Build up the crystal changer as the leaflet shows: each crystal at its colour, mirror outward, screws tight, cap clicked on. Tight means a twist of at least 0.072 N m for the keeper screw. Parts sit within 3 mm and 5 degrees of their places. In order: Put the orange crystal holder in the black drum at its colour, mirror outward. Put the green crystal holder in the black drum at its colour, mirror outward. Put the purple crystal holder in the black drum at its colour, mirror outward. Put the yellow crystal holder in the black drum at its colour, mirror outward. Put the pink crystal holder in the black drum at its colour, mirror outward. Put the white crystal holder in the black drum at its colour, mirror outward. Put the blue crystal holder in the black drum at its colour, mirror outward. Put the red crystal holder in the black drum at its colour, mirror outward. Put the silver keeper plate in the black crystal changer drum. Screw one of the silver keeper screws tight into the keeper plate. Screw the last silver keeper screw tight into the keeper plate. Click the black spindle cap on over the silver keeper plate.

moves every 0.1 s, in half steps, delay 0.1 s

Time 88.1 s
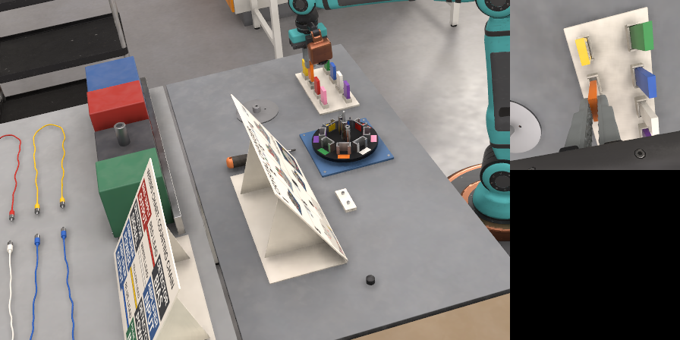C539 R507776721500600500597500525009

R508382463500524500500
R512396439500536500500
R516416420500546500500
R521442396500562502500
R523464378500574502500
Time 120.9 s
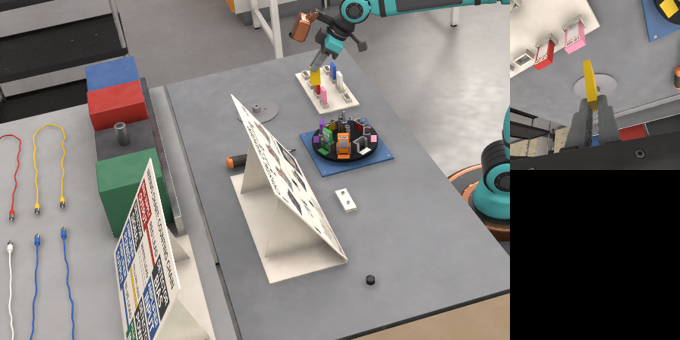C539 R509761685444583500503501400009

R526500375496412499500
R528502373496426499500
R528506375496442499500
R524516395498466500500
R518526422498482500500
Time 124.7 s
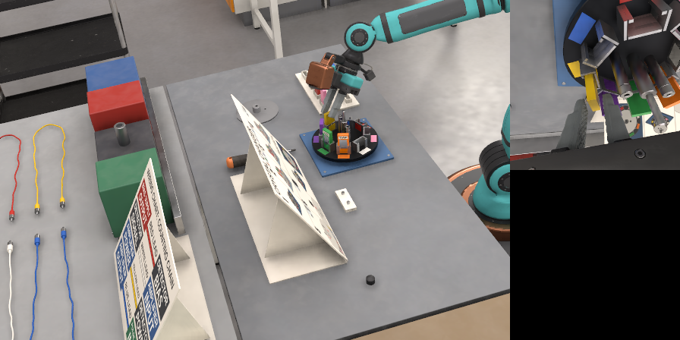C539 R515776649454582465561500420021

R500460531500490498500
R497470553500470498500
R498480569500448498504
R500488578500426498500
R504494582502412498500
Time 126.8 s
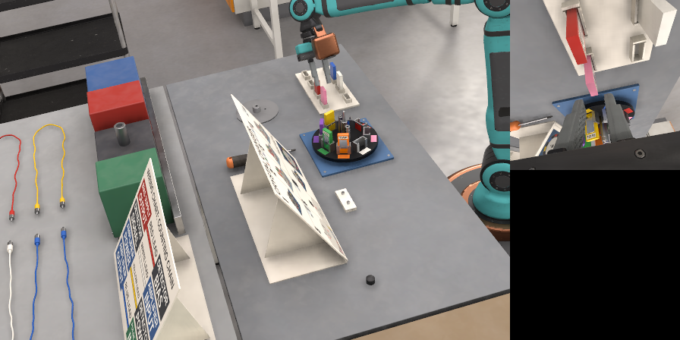C539 R516777690514584447597500525025

R502526498
R502518498
R502512498
R502506498
R502502498500500500475
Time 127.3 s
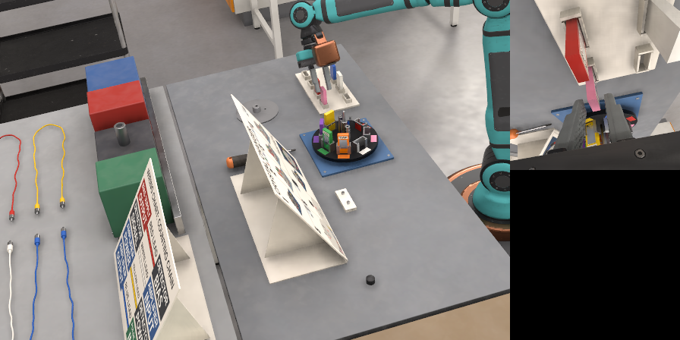C539 R516782690514584447597500525025

hold
hold
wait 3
R500480500
R500462498
R504436493
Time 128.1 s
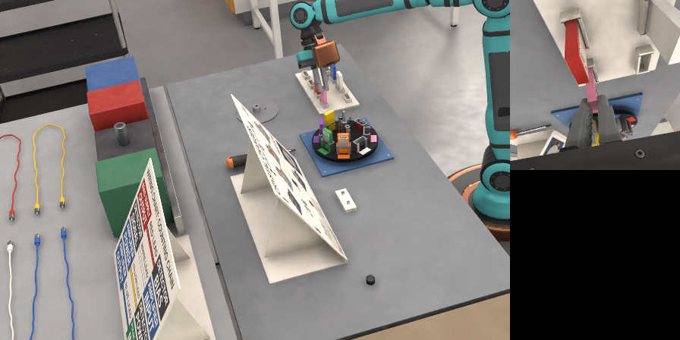C539 R516782690514584447597500525009

R509422484500502500500
R517420469500506500500
R524430452500512500500
R532446431500516500500
R542458413500522500500
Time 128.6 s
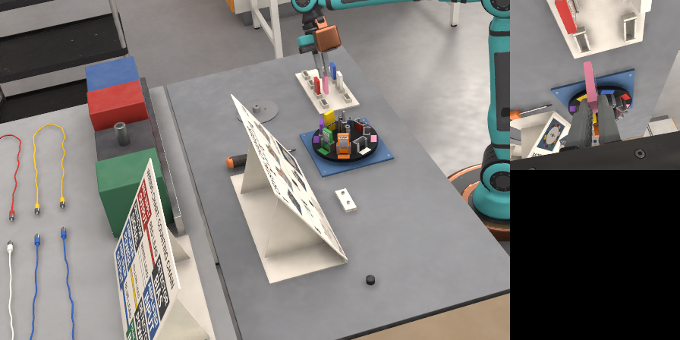C539 R518767685512584447598500522009

R549472398500526502500
R556482385500528502500
R560492376498530502500
R561498372498530502500
R561502374498528502500
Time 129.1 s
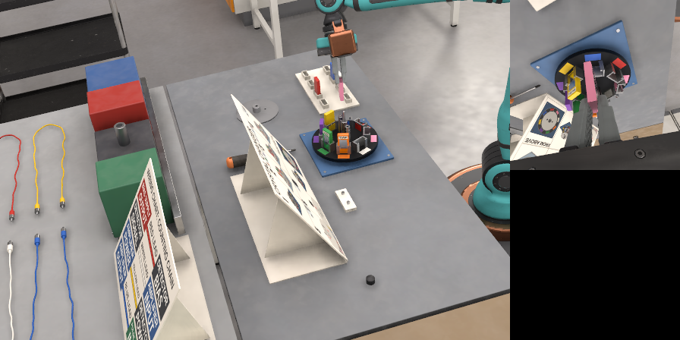C539 R529761662501584446600500502009

R557506381500522502500
R549514402498514500500
R540524424
R523530456498502500500
R512530480
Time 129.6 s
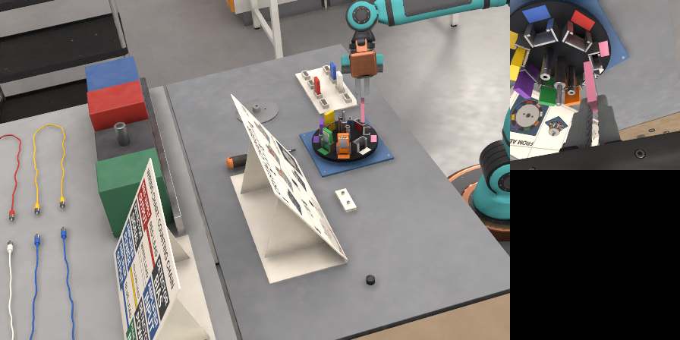C539 R540764637493584446599500487009

R505520497
hold
hold
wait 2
R502500500
R502504500
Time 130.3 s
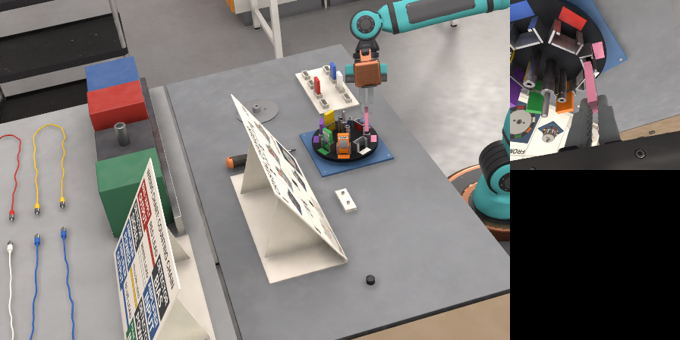C539 R542768634493584446599500487009

R502508500
R500510500
R500510500
R502510500
R502510500
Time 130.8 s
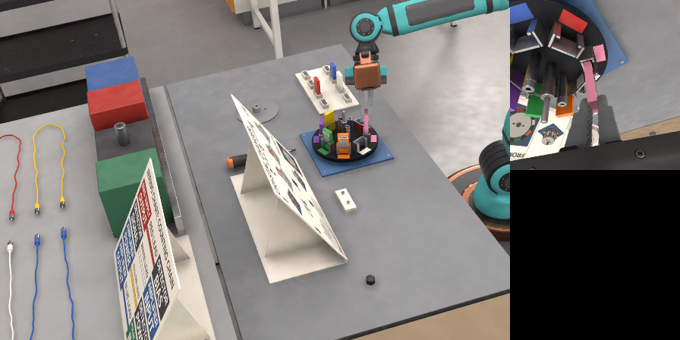C539 R541771634493584446599500487009

R502512500
R502512500
R502512500
R502512500
R502512500
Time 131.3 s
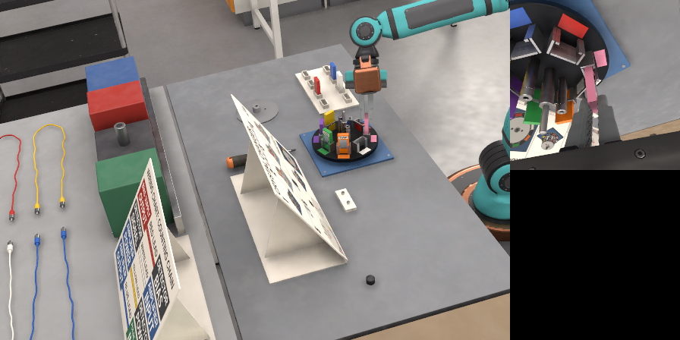C539 R541774634493584446599500487009

R502510500
R502510500
R502508500
R502508500
hold
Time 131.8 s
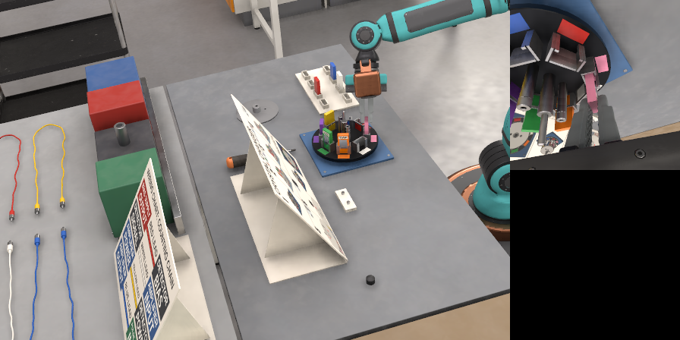C539 R541777634493584446599500487009

R502502500500500500514
R502500500500500500512
hold
hold
hold
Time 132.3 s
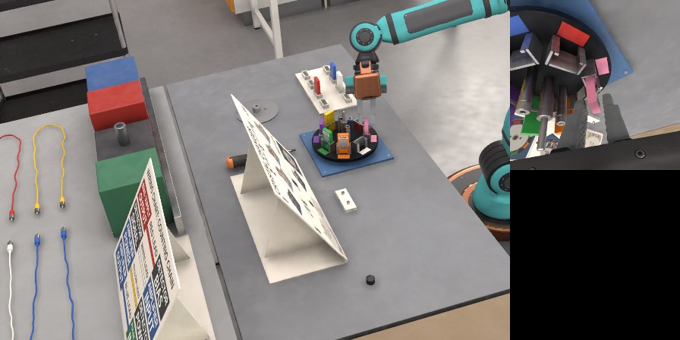C539 R541778634493584446599500487021

hold
R502482500
R502464502
R501452515
R497454534500504502500
R492464570500518500500
R485474603500534500524
